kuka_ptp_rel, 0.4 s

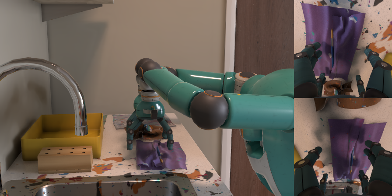R joints 112 47 -61 94 96 -103 -108, 505 -61 49, -1 1 -100, -100 -1 1, 108, tips 0 -63 146, 12 62 147, -12 62 147. L joints 114 46 -63 93 -85 102 73, 508 50 49, 1 0 -100, 100 -1 1, 111, tips 0 65 146, 12 -64 147, -12 -63 147. Torso joints 391. Base. Camera 637 1159 412, -11 -98 -18, -99 11 -1

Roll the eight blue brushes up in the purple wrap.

R: PTP_REL {A1 -0.24, A2 -0.15, A3 -0.16, A4 -0.36, A5 -0.35, A6 0.23, A7 -0.37}
R: GRIP(100.1)
R: SET_thumb({thumb_x 0.0, thumb_y 6.9, thumb_z 0.2})
R: SET_index({index_x 0.0, index_y -5.4, index_z 0.1})
R: SET_middle({middle_x 0.0, middle_y -5.4, middle_z 0.1})
L: PTP_REL {A1 -0.22, A2 -0.18, A3 -0.19, A4 -0.47, A5 -0.34, A6 -0.24, A7 -0.42}
L: GRIP(105.0)
L: SET_thumb({thumb_x 0.0, thumb_y -4.5, thumb_z 0.0})
L: SET_index({index_x 0.0, index_y 4.4, index_z 0.1})
L: SET_middle({middle_x 0.0, middle_y 4.4, middle_z 0.1})
